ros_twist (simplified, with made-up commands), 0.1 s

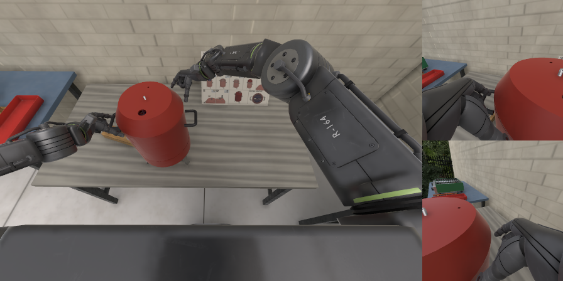R 613 126 352, -37 46 -81, 78 62 0, 59, tips 12 -9 104, 13 88 104, 5 36 62, -8 34 55, -18 32 50. L 455 325 354, 37 -46 -81, -78 -63 0, 60, tips 13 10 103, 13 -88 104, 5 -37 63, -8 -33 56, -18 -33 50. Base. Head 0 59. Camera 122 3 815, 51 0 -86, 0 -100 0

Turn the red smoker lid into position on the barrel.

right_twist: {linear: {x: -0.019, y: -0.009, z: -0.001}, angular: {x: 0.00, y: -0.09, z: -0.17}}
right_gripper: {position: 0.058}
right_thumb: {thumb_x: 0.000, thumb_y: 0.000, thumb_z: 0.000}
right_index: {index_x: 0.000, index_y: 0.000, index_z: 0.000}
right_middle: {middle_x: 0.000, middle_y: 0.000, middle_z: 0.000}
right_ring: {ring_x: 0.000, ring_y: 0.000, ring_z: 0.000}
right_little: {little_x: 0.000, little_y: 0.000, little_z: 0.000}
left_twist: {linear: {x: 0.020, y: 0.019, z: 0.000}, angular: {x: 0.00, y: -0.09, z: -0.17}}
left_gripper: {position: 0.060}
left_thumb: {thumb_x: 0.000, thumb_y: 0.000, thumb_z: 0.000}
left_index: {index_x: 0.000, index_y: 0.000, index_z: 0.000}
left_middle: {middle_x: 0.000, middle_y: 0.000, middle_z: 0.000}
left_ring: {ring_x: 0.000, ring_y: 0.000, ring_z: 0.000}
left_little: {little_x: 0.000, little_y: 0.000, little_z: 0.000}
cmd_vel: {linear: {x: 0.000, y: 0.000}, angular: {z: 0.00}}
head: {pan: 0.00, tilt: 0.00}
